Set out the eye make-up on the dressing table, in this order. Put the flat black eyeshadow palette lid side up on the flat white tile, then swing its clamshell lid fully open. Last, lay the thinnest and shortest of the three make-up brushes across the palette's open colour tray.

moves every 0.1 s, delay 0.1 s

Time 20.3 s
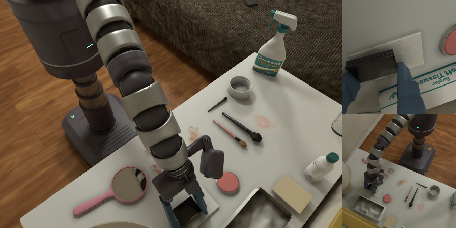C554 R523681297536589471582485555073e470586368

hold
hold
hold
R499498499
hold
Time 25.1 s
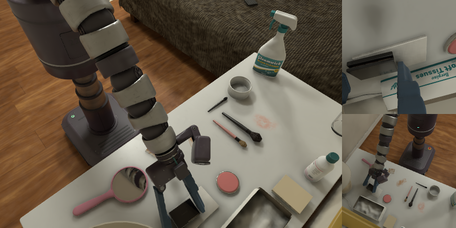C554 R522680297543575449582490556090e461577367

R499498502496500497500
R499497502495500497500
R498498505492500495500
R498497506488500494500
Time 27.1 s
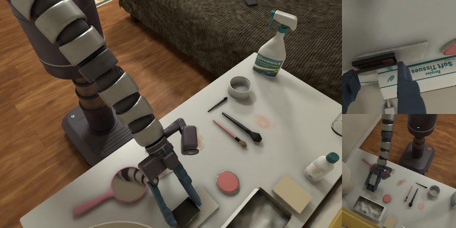C554 R520678301552564444576494565073e445586371

R504495503507499507500
R505494503507501507500
R506494502505501506500
R505493499502501505500
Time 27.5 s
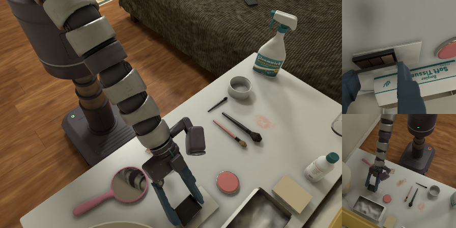C554 R521677302549574453574493566072e454576368

R503496501502500504500
R502498504503501503500
R504498507503501502500
R514494508503499500500
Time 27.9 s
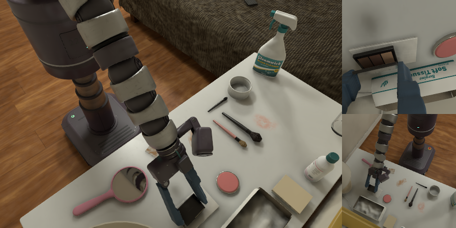C554 R524676302544579457575493566072e462570367

R520493506502498500500
R512496504502499502500
R496501504502501504500
R485503503502502505500
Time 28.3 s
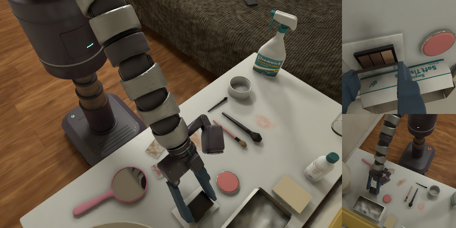C554 R529675304544581461574492567072e469570369

R490502502504502506500e515515519
R498498501505501507500
R497498501506501510500
R499496500505501508500
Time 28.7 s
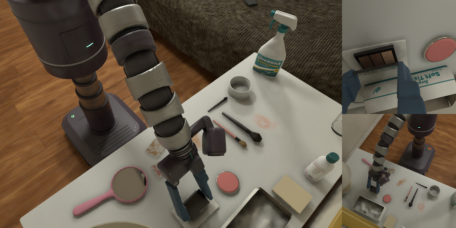C554 R527676305538586466575492565072e473572373

R504498501504500506500
R503499501503499504500e505534503
hold
R501499503501499500504
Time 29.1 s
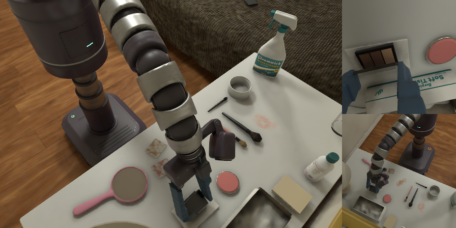C554 R526676304528592473576496564072e477583375

hold
R500498500500500499500
R499498500
hold
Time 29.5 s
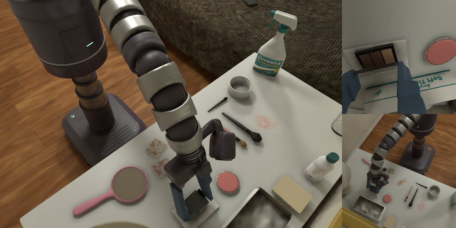C554 R527676305529592473576495565072e477584375

hold
hold
hold
R500498501500500500527
hold
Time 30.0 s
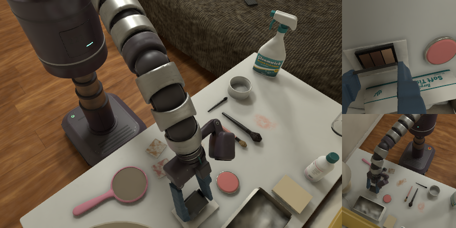C554 R527676305529592473576495565072e477584375

hold
hold
hold
hold
R501498502
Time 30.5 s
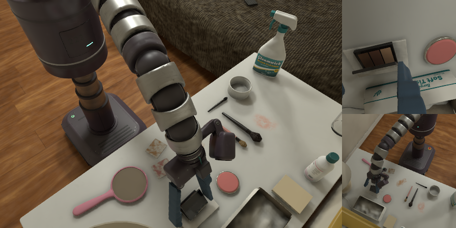C554 R527676305529592473576495565100e477584375

R504497505
R505497506498500499500
R503498504495500497500
R500499503492500494500
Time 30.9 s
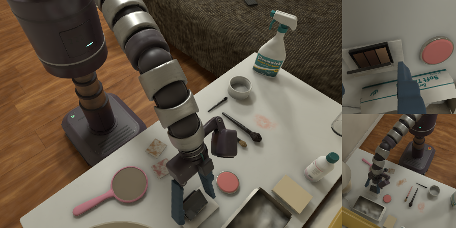C554 R529675306530591471576495565100e478583377

R499499502489499491500
R501500504488499490500
R497502504489500492500
R495503503490501493500
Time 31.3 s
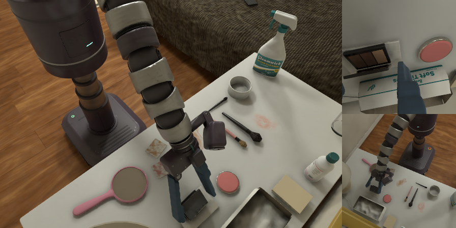C554 R529676307542580458575496566100e475574379

R495504502490501493500
R497499501490500493500
R499492498489500493500
R503491499488500492500
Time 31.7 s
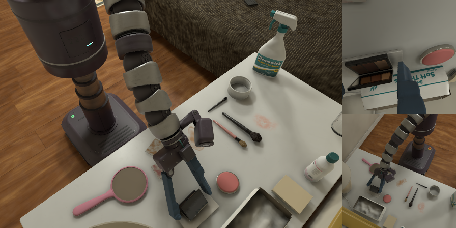C554 R527678308549570448575497566100e474586392

R503496502489500492500
R499498501490500493500
R499500502492500494500
R500498500492500495500
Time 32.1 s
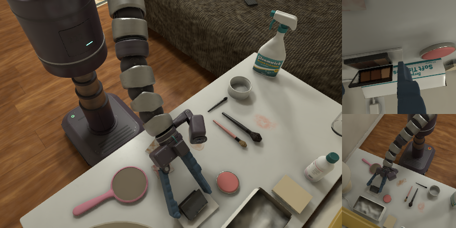C554 R528677308556556439574499567100e473596401

R498497499494501496500
Re498496493
hold
hold
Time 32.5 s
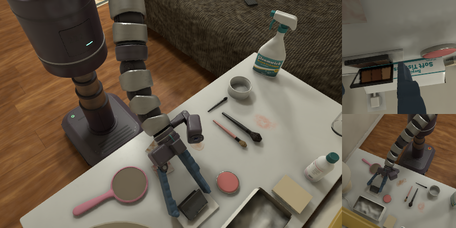C554 R527678309558549435575501567100e472599403

R499498500500499500492
R497498498
R494497496500499500500
R494497496
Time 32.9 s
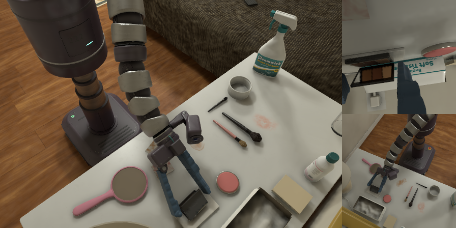C554 R527677308558549436574500567092e472598401

R495497497500498500500
R496497498
hold
hold
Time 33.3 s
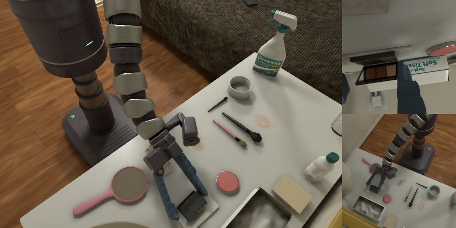C554 R525677306559550437573501569092e469597399

R500498501500500500476
hold
Re499494492
hold
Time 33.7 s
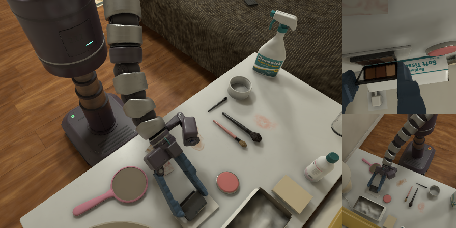C554 R525677306559550437573501569077e469597399

hold
hold
hold
R499499500501500500490
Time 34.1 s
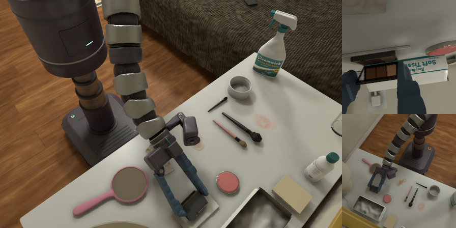C554 R525677306559550437573501569073e469595397

Re498494491
R499498501500500500500
Re496492488
Re496488483
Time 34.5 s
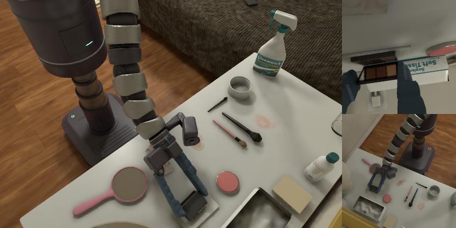C554 R525677306559550437573501569073e469594395

R501498500e495490484
Re495493487
Re496493486
R500497500e496492486
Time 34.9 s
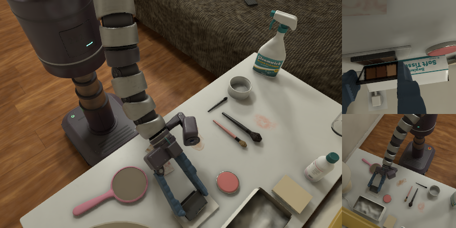C554 R525677306559550436573501568073e467590390

Re497494488
Re498496490
Re498496489
Re496495488
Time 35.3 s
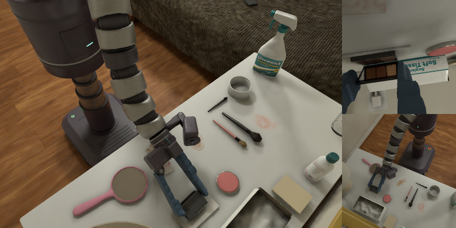C554 R525677306559550436573501568073e466588386

Re497496489
Re496496488
hold
Re499498491
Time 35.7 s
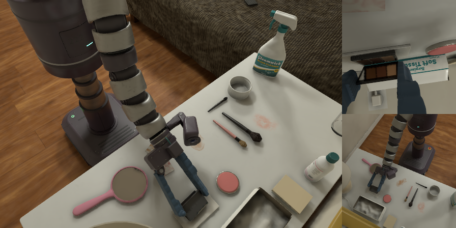C554 R525677306559550436573500568073e465585382

Re499497489
Re498497489
hold
Re499499492
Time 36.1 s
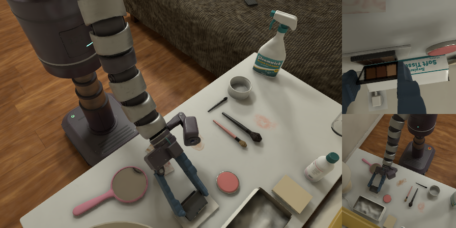C554 R525677306559550436573501568073e464584378

hold
hold
R499497500
hold
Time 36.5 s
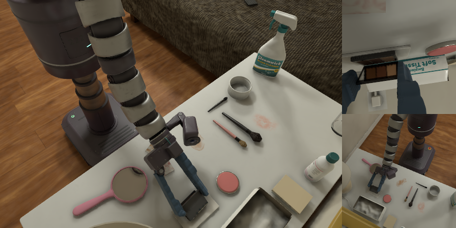C554 R525677306559550437573500569073e464584376

Re502499492
hold
R498498501
R498498501
